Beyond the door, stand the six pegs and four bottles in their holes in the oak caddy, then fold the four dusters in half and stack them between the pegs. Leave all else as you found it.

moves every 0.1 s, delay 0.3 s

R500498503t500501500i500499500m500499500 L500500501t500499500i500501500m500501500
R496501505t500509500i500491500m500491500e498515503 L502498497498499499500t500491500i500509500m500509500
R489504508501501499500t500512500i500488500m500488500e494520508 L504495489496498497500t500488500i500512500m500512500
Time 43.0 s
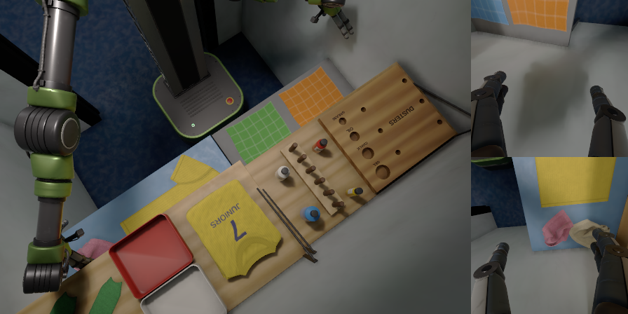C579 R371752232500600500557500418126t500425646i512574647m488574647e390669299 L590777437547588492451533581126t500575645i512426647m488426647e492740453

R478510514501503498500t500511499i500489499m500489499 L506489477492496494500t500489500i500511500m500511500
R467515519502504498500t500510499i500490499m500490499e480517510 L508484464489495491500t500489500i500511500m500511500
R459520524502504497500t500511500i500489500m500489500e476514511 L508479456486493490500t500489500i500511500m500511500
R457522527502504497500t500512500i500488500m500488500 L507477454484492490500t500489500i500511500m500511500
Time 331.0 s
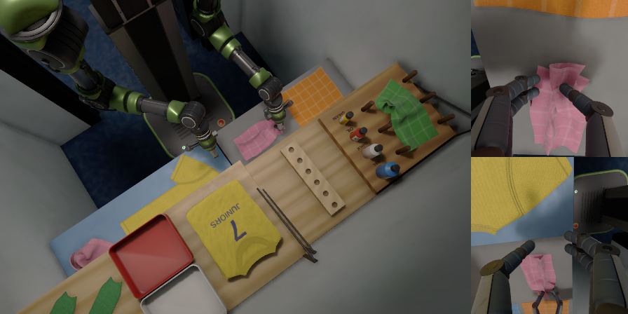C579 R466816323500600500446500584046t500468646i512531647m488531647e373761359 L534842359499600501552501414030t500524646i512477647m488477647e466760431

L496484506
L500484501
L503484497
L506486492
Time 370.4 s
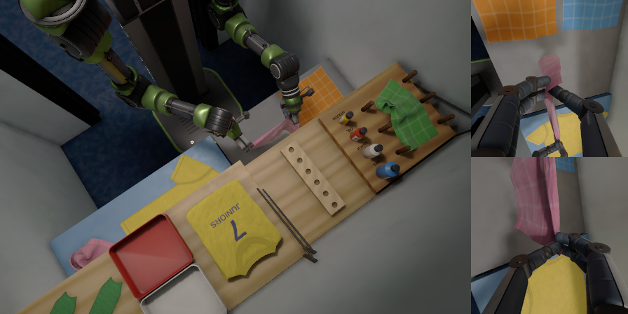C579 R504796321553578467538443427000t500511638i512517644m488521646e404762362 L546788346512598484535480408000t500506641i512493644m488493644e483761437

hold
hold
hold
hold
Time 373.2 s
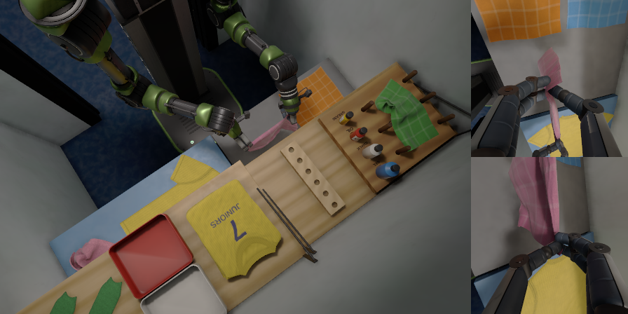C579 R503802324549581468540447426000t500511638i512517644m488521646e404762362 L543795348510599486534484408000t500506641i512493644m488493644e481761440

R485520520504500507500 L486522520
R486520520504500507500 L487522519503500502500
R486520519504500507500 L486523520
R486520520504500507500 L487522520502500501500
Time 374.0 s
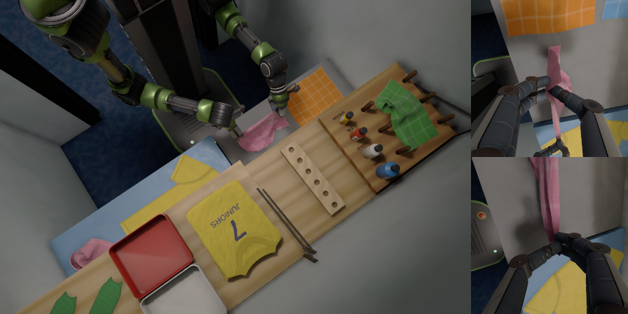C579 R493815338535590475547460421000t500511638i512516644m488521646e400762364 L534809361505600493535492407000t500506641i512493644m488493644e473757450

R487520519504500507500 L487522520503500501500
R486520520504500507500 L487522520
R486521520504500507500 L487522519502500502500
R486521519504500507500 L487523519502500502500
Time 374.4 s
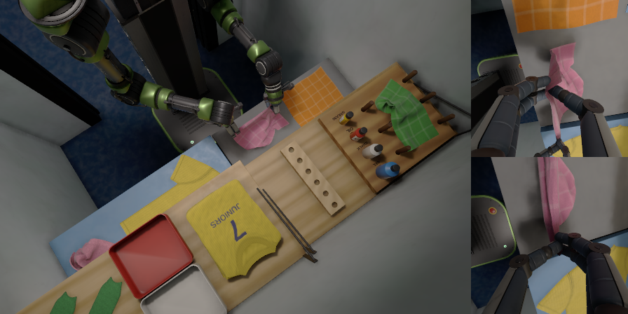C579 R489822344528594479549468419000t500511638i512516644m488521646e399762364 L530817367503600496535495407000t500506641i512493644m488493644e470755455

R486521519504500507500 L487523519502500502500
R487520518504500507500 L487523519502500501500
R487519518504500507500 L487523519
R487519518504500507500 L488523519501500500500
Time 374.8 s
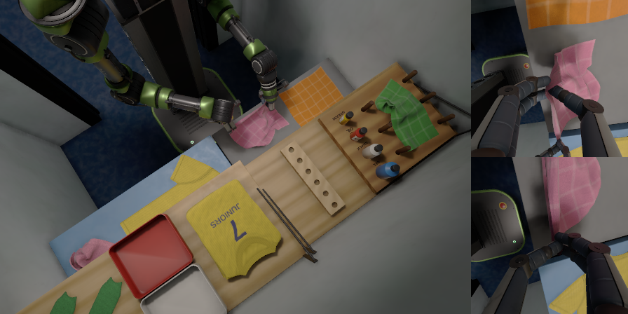C579 R484829350520597483552475418000t500511638i512516644m488521646e399762364 L526825373501600498535498406000t500506641i512493644m488493644e467753458

R488519518504500507500 L488524518
R488518517504501507500 L488524517
R490515515504501506500 L490521515
R492512511503501505500 L492516512
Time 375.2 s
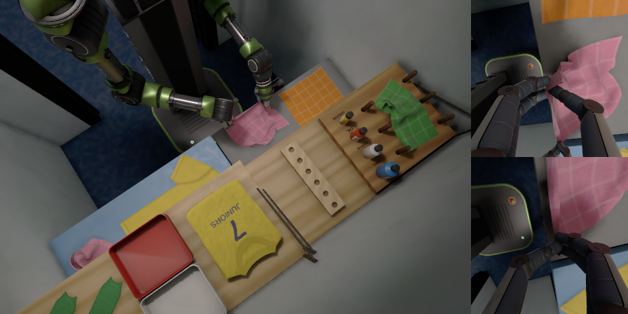C579 R480836356512598487553483417000t500511638i512516644m488521646e399762364 L522833380500600500535500406000t500506641i512493644m488493644e464751461

R495507506502500503500 L495510508
hold
L499501501
R499500500
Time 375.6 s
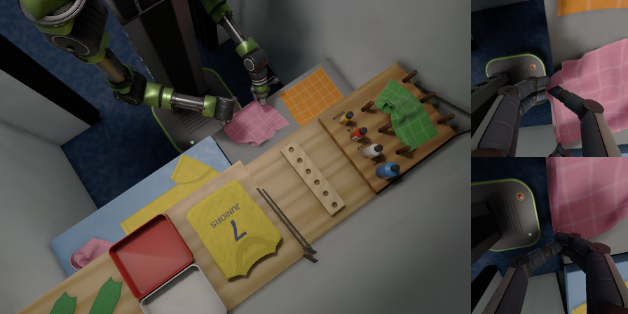C579 R477840361506599491553489416000t500511638i512516644m488521646e401762364 L519839384500600500535500406000t500506641i512493644m488493644e462750462

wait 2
Rt500502498i500494498m500490496 L499499501t500492497i500508497m500506498
R499500501t500485505i500502501m500498499 L499499502t500505501i500496500m500495500
Rt500470507i500511503m500507501 L497499503t500519504i500483502m500482502
R498499502t500460506i500515502m500511501 L497499504t500523504i500478502m500478502
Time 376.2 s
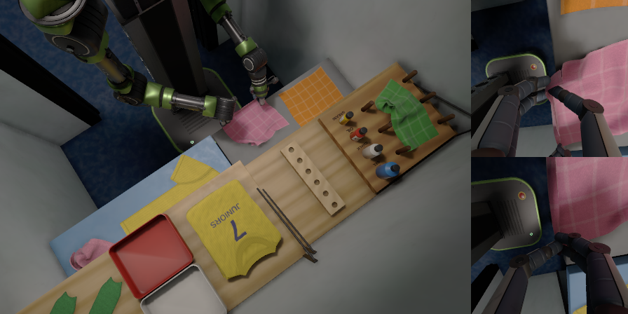C579 R477840361506599491554490416000t500511638i512516644m488521646e401762364 L518839384501600500535500406000t500506641i512493644m488493644e462750463

L496499505t500518503m500483502
R498498502i500506500 L496500506
R498499502t500494500 L496500506
R498499503 L496499505i500499500
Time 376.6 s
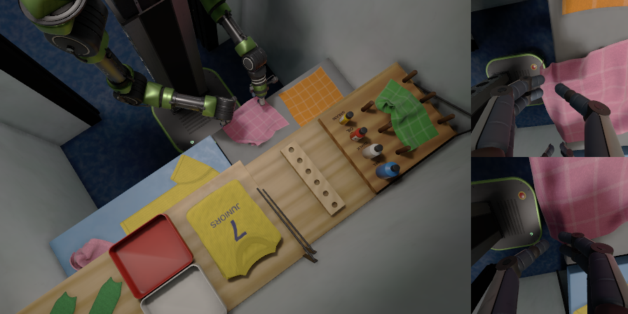C579 R477840361506599491554490416032t500478645i512527646m488527646e400762364 L518839385501600500535499406031t500525645i512477646m488476646e461749463

L496499505
R499499502 L496499505
hold
R499498501 L497499503
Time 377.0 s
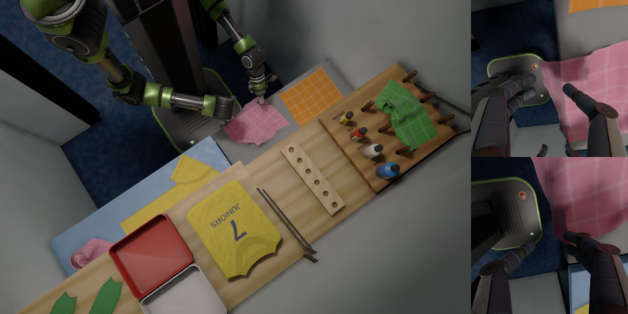C579 R476840362506599491554490416045t500468645i512530646m488530646e400762364 L517839387501600500535499406041t500530645i512471647m488471646e460748465

R499494501499500498500 L498495502
R499488500498500497500 L499490501
R500482499497500494500 L500484499
R502478497497499493500 L502480498
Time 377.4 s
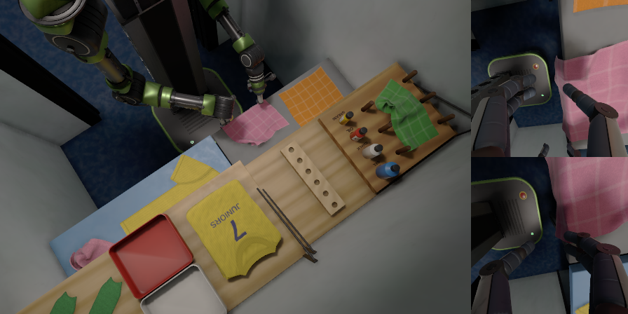C579 R476840362506599491554489416046t500468645i512530646m488530646e399762364 L516839388501600500535499406041t500530645i512471647m488471646e459747466

R505479493497499494500 L504480495
R510483489497498495500 L506483492
R514490483498498498500 L509489488
R519496479499498500500 L513494484
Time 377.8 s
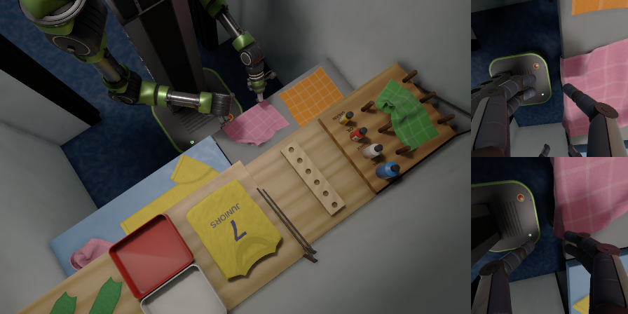C579 R477834362512599488553484417046t500468645i512530646m488530646e395762364 L516833388501600500535499406041t500530645i512471647m488471646e458747466

R521500477500497501500 L515499481500500501500
R523501476500497501500 L516502479
R522501476500497502500 L517503478
R521501476500498502500 L516503479
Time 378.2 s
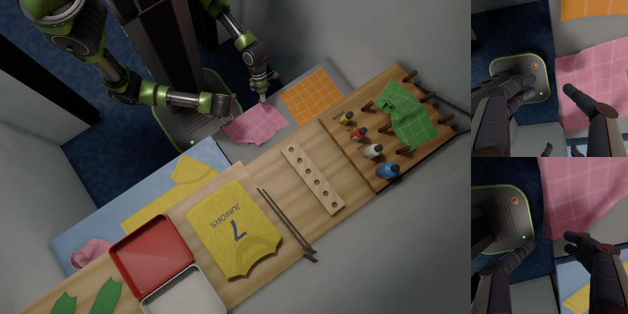C579 R481831356515598487555481419046t500468645i512530646m488530646e400762364 L519830384501600500535499406041t500530645i512471647m488471646e461749463

R518501480500498502500 L514502482
R514500484500498501500 L510502487
R509500490 L506501492
hold
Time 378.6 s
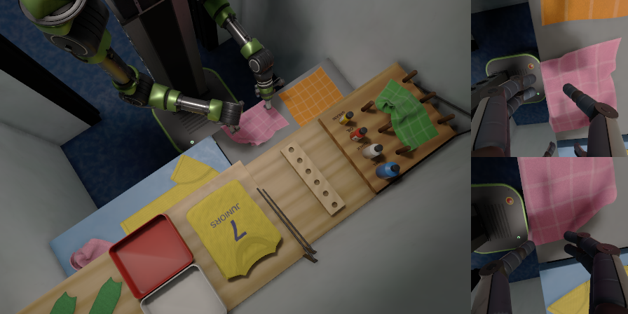C579 R489831348513598488558482420046t500468645i512530646m488530646e410762361 L525831377500600500535500406042t500530645i512471647m488471646e466753457

hold
hold
hold
R500503500501500501500 L500503500501498500500
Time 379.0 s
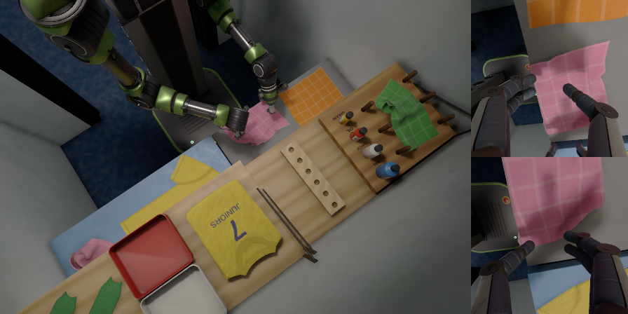C579 R492832345513598488559483421046t500468645i512530646m488530646e413761360 L527831374500600500535500406042t500530645i512471647m488471646e468755455

R502507499502500503500 L501507500501497500500
R504513497504499505500 L502513500501495500500
R506517496506499507500 L503518500500494500500
R506521496507499507500 L503522500500494499500
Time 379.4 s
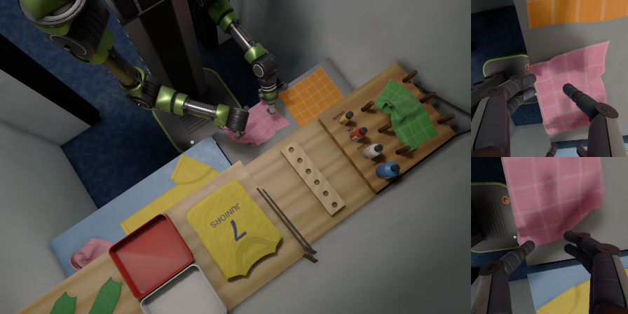C579 R492832345512599488559483421046t500468645i512530646m488530646e414761360 L527832374500600500536500407042t500530645i512471647m488471646e468755455

R505522496507499507500 L502522499500495499500
R503520498506499505500 L501520500
R501516499504500504500 L500516500
L499510501
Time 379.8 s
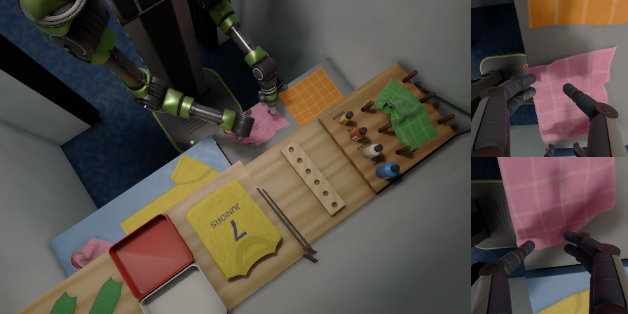C579 R494838344505600495561493421046t500468645i512530646m488530646e423759357 L528838374500600501542501409042t500530645i512471647m488471646e470756453

R499504500501500501500
hold
hold
hold
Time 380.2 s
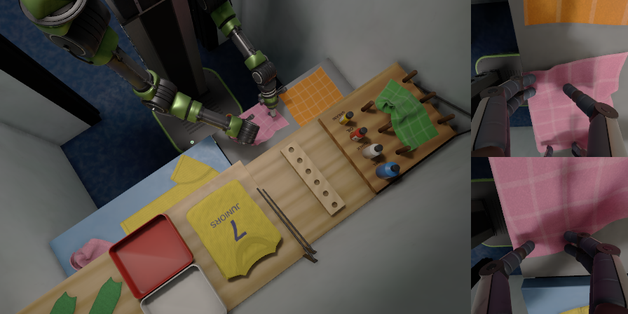C579 R495843343500600499561499421046t500468645i512530646m488530646e428758355 L529843374500600501544501410042t500530645i512471647m488471646e471756452

R499500500
R499501501 L499501500
R499503501 L499503500
R499504501 L499504500
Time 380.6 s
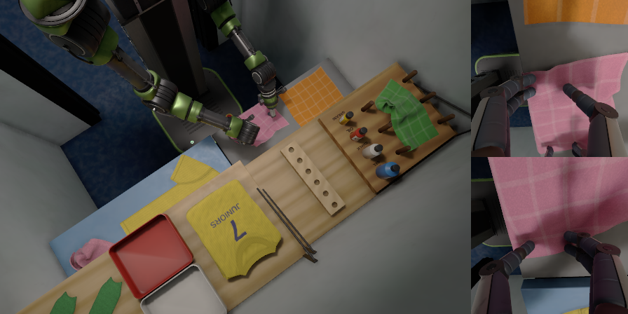C579 R494843343500600500561500421046t500468645i512530646m488530646e428757355 L529843374500600501544501410042t500530645i512471647m488471646e471756452

R499505500 L500505501
R499506500 L499506501
hold
R499505500 L499504501
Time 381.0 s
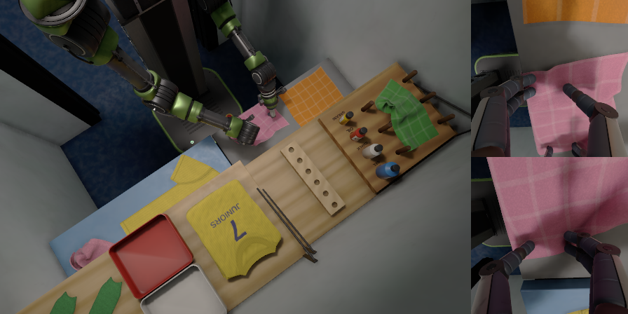C579 R494844343500600500561500421046t500468645i512530646m488531646e429757354 L529844374500600501544501410041t500530645i512471646m488471646e471756452

R499504500i500501501 Lt500501501m500500501
Rt500500501
Rm500501501
Li500501501
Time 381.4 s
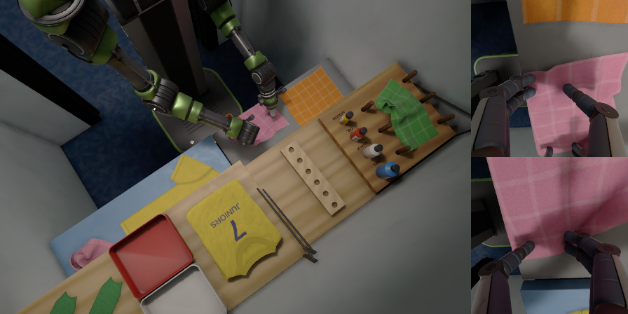C579 R494844343500600500561500421046t500468645i512530646m488531646e429757354 L529844374501600501544500410042t500530645i512471646m488471646e471756452

Rm500501501
Lt500502501
Ri500502501
Rm500501501
R499504500 L499504501499500500500t500502500
Ri500502500
R499503500501500500500
Rt500501500 Lm500499501
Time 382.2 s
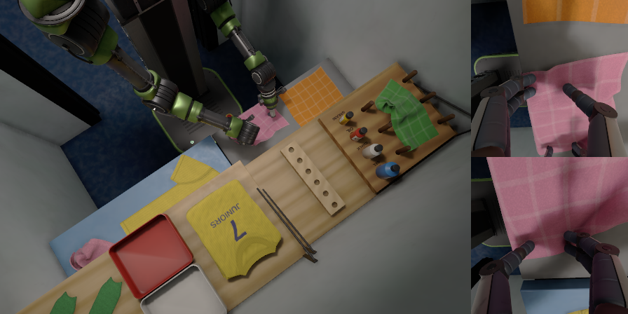C579 R494844343500600500561500421046t500468646i512530647m488531647e429757354 L529844374501600500544500410041t500530646i512471647m488471647e471756452

R499504500i500502500
hold
Rm500502500
Lm500498501
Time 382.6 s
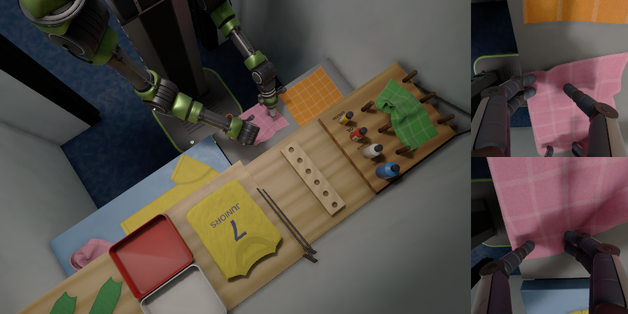C579 R494844343500600500561500421046t500468646i512531647m488531647e429757354 L528844374500600500544500410042t500531646i512471647m488472647e471756452

Rm500502501
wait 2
Rt500505500i500496500m500496500 Lt500495500i500505500m500505500
Ri500495500m500495500
Rt500502500 Lt500495500i500505500
Rt500500499i500495500 Lt500495500i500505500m500505500
Ri500495500m500499500 Lt500495500i500505500m500505500
Ri500495500 Lt500495500i500501500m500501500
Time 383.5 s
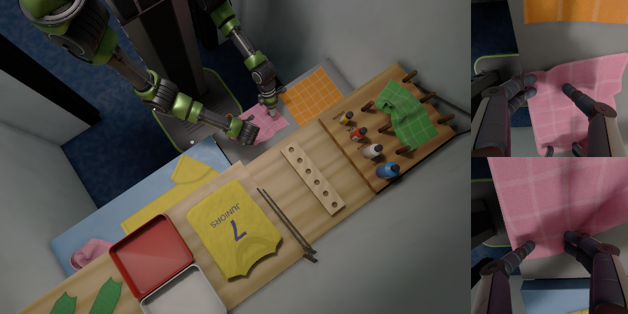C579 R494844343500600500561500421044t500468646i512529646m488531647e429757354 L528844374500600500544500410036t500527646i512473647m488473647e471756452

Rt500500501i500495500m500501500 Lt500495500
Lt500495500
Rt500504500i500497500m500497500 Lt500495500i500501500m500501500
Rt500513497i500490497m500490498 Lt500494500i500501500m500501500
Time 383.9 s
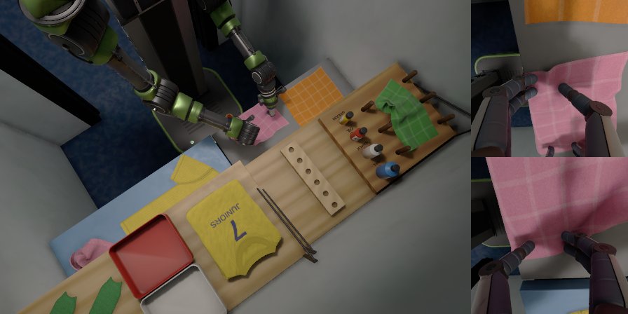C579 R495844343501600500561500421043t500468645i512526647m488529646e429757354 L528844374500600501544500410031t500521646i512473647m488473647e471756452

Rt500521493i500483495m500484496 Lt500494500i500501500
R498504501500500501500t500521493i500481495m500484496 Lt500494499i500501500m500501500
R499502501t500515495i500485496m500486497 Lt500493499i500501500m500501500
Rt500509498i500490498m500489498 Lt500493499i500501500m500501500
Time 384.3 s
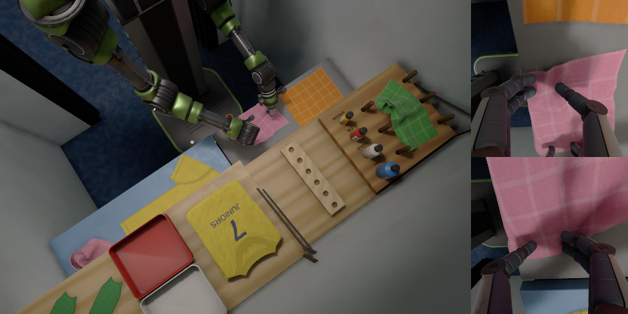C579 R495844343500600500561500421025t500479643i512520645m488522645e429757354 L529844373500600500544500410028t500517646i512471647m488471647e471756452

Rt500490506i500506504m500505504 Lt500494500
Rt500492507i500504505m500504505 Lt500495500
Rt500494505i500503504m500503504 Lt500495500
Rt500499502i500500502m500500502 L499504501t500494500
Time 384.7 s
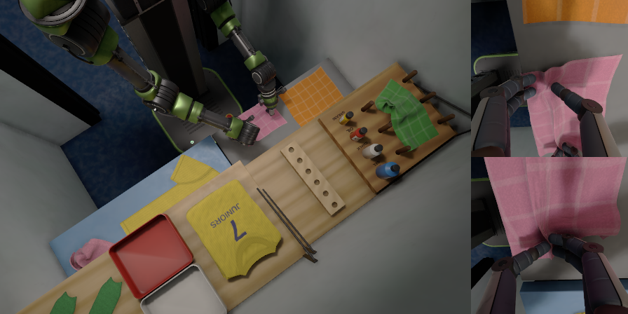C579 R494845343500600500561500421001t500491640i512507643m488510643e429757354 L529844374500600500544500410021t500509646i512471646m488472646e471756452

Rt500501502i500498502m500498502 Lt500494499
Rt500502501i500497501 Lt500494497i500504499m500504499
Rt500503501i500497501m500497501 Lt500487493i500512498m500511498
Rt500505500i500495500m500495500 Lt500482489i500517496m500517496
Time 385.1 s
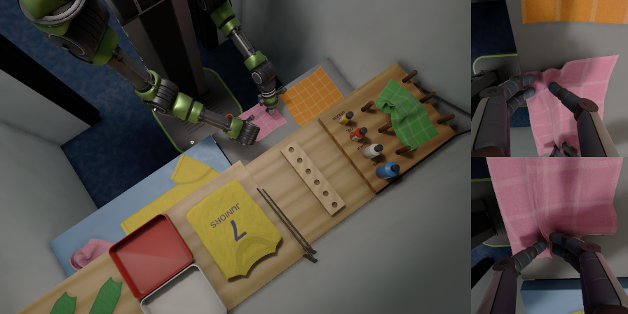C579 R494844343500600500561500421005t500487645i512508646m488510646e429757354 L529844373501600499544499410019t500506647i512470647m488471647e471756452

R499504501t500499500i500494500 Li500517496m500517496
Rt500499500i500498500m500494500 Lt500490494i500514496m500513496
Ri500499499m500495500
Rm500494500 Li500514497m500510497
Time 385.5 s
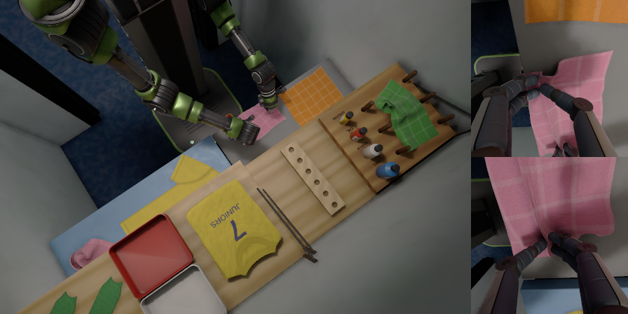C579 R495844343500600500561500421002t500488646i512506647m488507647e429757354 L528844374500600500544500410000t500493639i512476645m488481645e471756452

Rt500509496i500492497m500494497
Rt500517492i500487494m500488493
Rt500522489i500483492m500484491
Rt500520490
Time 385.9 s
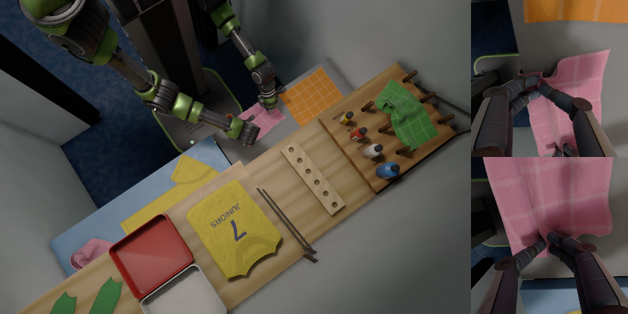C579 R495844343500600500561500421000t500487645i512504646m488504647e429757354 L528844374500600500544500410000t500492639i512477645m488481645e471756452

hold
hold
hold
hold
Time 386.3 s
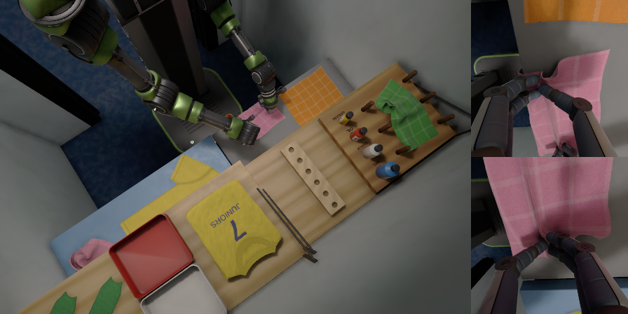C579 R495844343500600500561500421000t500489645i512503646m488503646e429757354 L528844374500600500544500410000t500492639i512477645m488481645e471756452

hold
Li500514496
hold
hold
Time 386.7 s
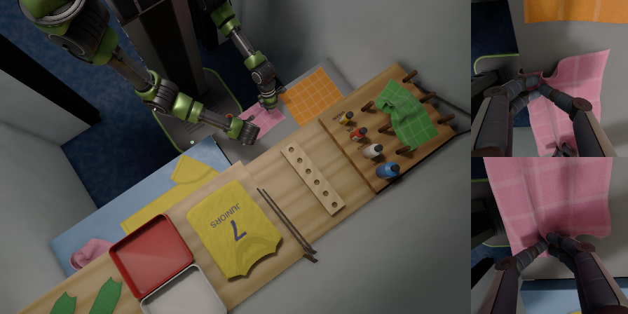C579 R495844343500600500561500421000t500489645i512503646m488503646e429757354 L528844374500600500544500410000t500492639i512477645m488481645e471756452

hold
hold
hold
R498504501
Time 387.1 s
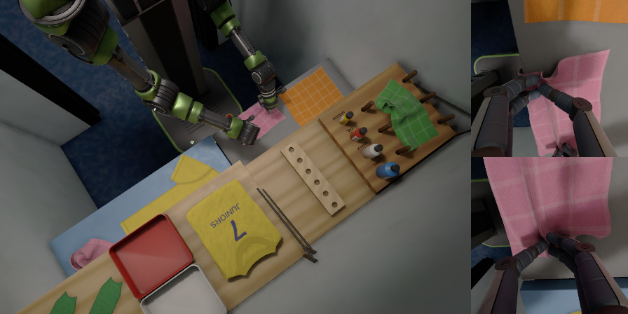C579 R495844343500600500561500421000t500489645i512503646m488503646e429757354 L528844374500600500544500410000t500492639i512477645m488481645e471756452

hold
hold
L500503499
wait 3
R498500501498500499500 L500499499
R498495502496501497500 L500495498
R498487502494501494500 L501488497m500511497
R498479501492502492500 L501481496t500491495i500513496
R497474500492502491500 L502476494499501500500
R497474500492503490500 L503475492499501499500t500490495
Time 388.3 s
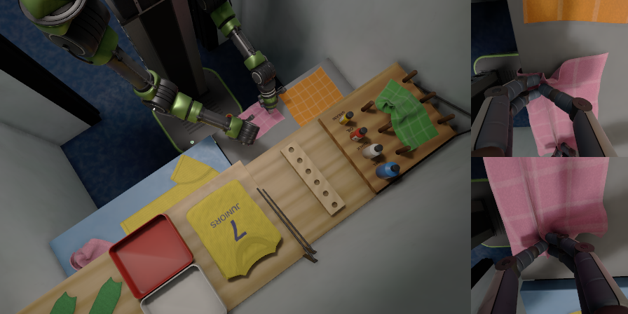C579 R494844343502600498561497421000t500490644i512501646m488502645e426758356 L529844373500600500544500410000t500492639i512479645m488481645e471756452

R498475499493503490500 L505476491499502499500m500511496
R499476498494503491500 L507476489499502499500t500490494i500513496
R499476498495502491500 L507476489499503499500i500514496m500512496
R498476498495502491500 L507476489
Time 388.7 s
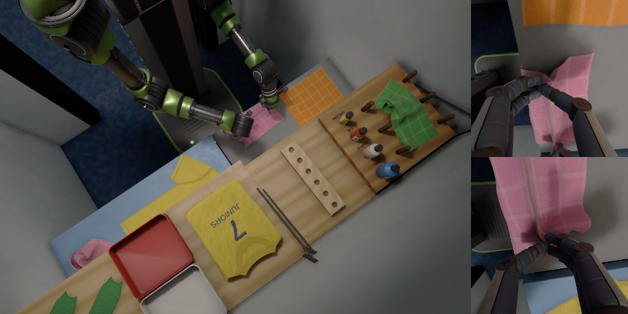C579 R494836343512599489558484420000t500490644i512501646m488502645e415761359 L530836371501600499543499410000t500492640i512479645m488482645e471756453

R498476498495502491500 L507475489498502499500
R499475498495503491500 L507475490498502499500
R500475497495503492500 L506475491
R501475496495502492500 L505474492499502499500
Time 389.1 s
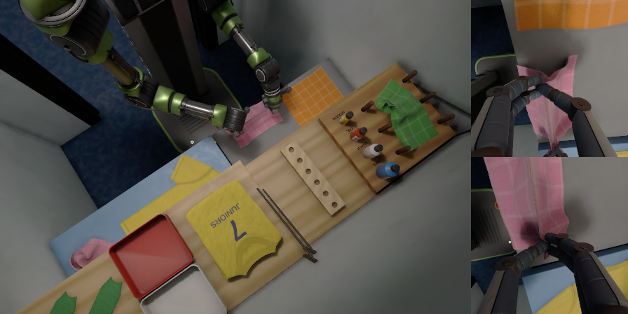C579 R494828342522596483553473420000t500490644i512501646m488502645e408762362 L532829368502600498541497409000t500492640i512479646m488482645e472757451

R502475494496502492500 L505474493499501499500
R503475494496501492500 L505473493499501499500
R503474494497501493500 L505473493498501499500
R503474494497501493500 L504474494
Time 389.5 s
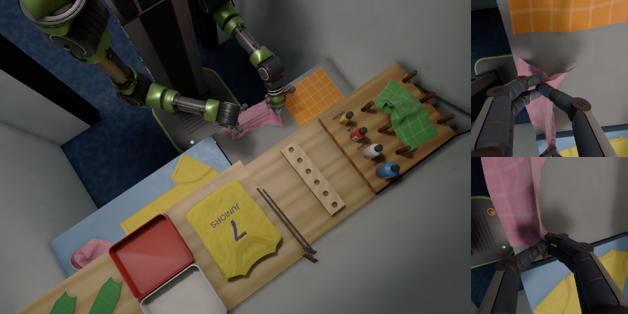C579 R495819341530592477548464420000t500490644i512501646m488502645e403762363 L534820364503600496539495408000t500492640i512479646m488482645e472757450

R502478495497501494500 L503478495499501499500
R501483496498501495500 L502482496
R501490498
hold
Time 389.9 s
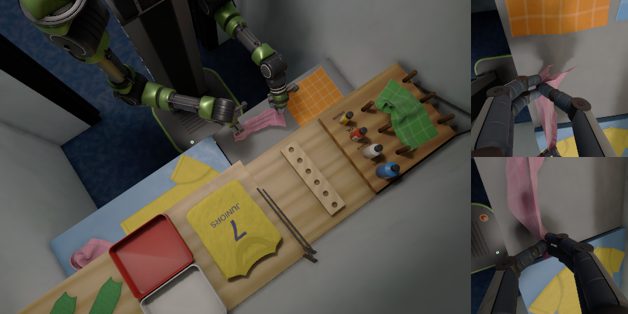C579 R496811339537589473544458421000t500490644i512501646m488502645e400762364 L536812362504600494538493408000t500492640i512479646m488482645e473758449

R500498500
hold
R499499500
hold
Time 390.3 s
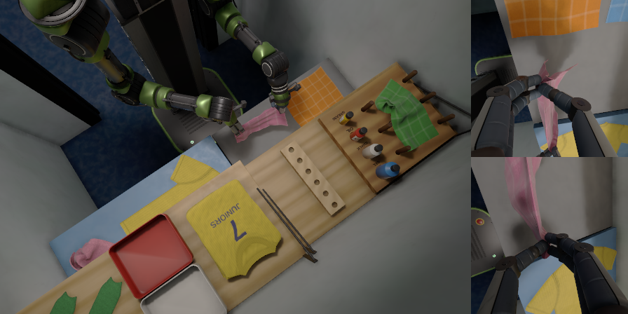C579 R497808338540587472542455421000t500490644i512501646m488502645e400762364 L536808361504600494537493408000t500492640i512479646m488482645e474758448

hold
hold
hold
hold
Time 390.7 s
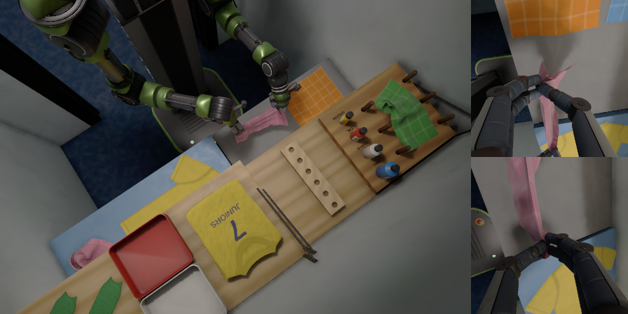C579 R497807338540587472542455421000t500490644i512501646m488502645e400762364 L536808361504600494537493408000t500492640i512479646m488482645e474758448

hold
hold
hold
hold
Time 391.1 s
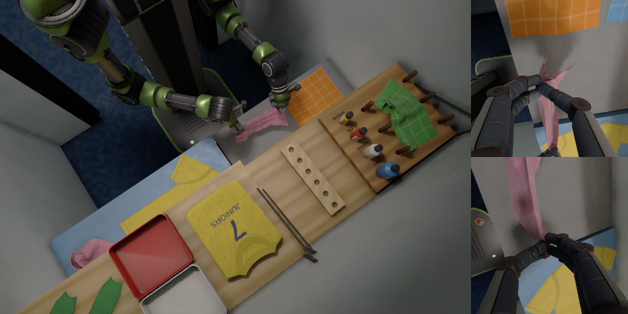C579 R497807338540587472542455421000t500490644i512501646m488502645e400762364 L536808361504600494537493408000t500492640i512479646m488482645e474758448

hold
hold
hold
hold
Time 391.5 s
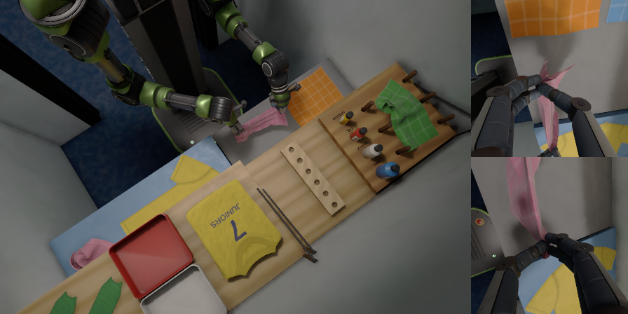C579 R497807338540587472542455421000t500490644i512501646m488502645e400762364 L536808361504600494537493408000t500492640i512479646m488482645e474758448

hold
hold
hold
hold
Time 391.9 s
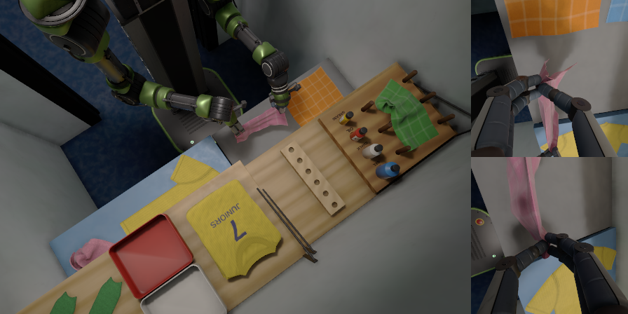C579 R497807338540587472542455421000t500490644i512501646m488502645e400762364 L536808361504600494537493408000t500492640i512479646m488482645e474758448

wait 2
R499498501 L500497501
R499492501e499493500 L500492501e499493500
R499484500e499485500 L500484501e499484500
R499475500e500476500 L499475500e500476500
R499469500e500473500 L499468500e500473500
R499466501e500472500 L499466500e500472500
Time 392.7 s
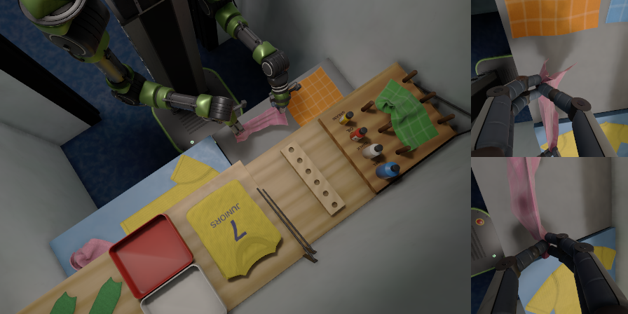C579 R497805338540587472542455421000t500490644i512501646m488502645e400760364 L537806361504600494537493407000t500492640i512479646m488482645e474756448

R499468501e500472500 L500467501e499472500
R499471501e500472500 L500470501e499472500
R499471500e500472500 L500471501e499472500
R499472500e500472500 L499472500e499472501
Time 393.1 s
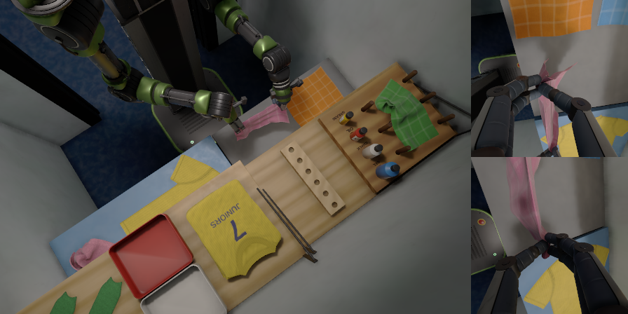C579 R497795338540587472542455421000t500490644i512501646m488502645e400751364 L536796361504600494537493408000t500492640i512479646m488482645e474747448

R499471500e500472500 L499472500e500472501
R499473501e499472500 L499473500e500472501
R499472501e499472500 L499472501e499472500
R499473501e499472500 L499473501e499472500
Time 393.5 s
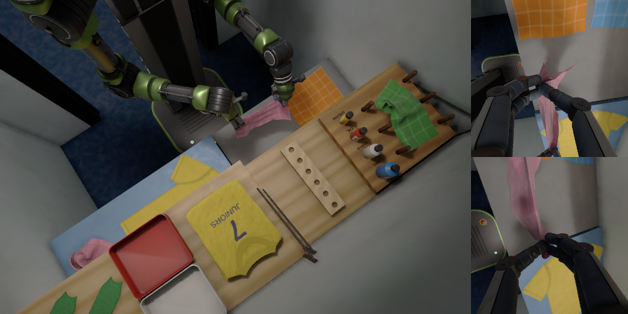C579 R497786338540587472542455421000t500490644i512501646m488502645e400742364 L537786361504600494537493408000t500492640i512479646m488482645e474738448

R499476500e499472500 L499476501e499472501
R499484500e499478500 L500483501e499477501
hold
hold
